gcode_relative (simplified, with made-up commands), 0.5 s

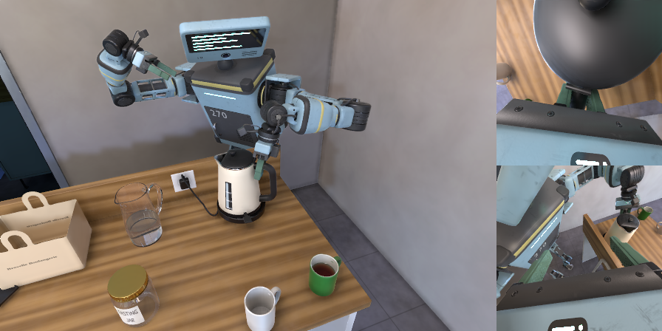R 345 -73 1329, -38 74 -56, 81 55 18, 110. L 440 361 1073, 31 -10 -95, -92 -27 -27, 23. Camera 1095 757 1626, -69 -46 -56, -53 85 -5

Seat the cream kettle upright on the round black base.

T2 G91 G1 X0.3 Y0.8 Z-8.0 A0.1 B0.4 C-0.1 S0.4
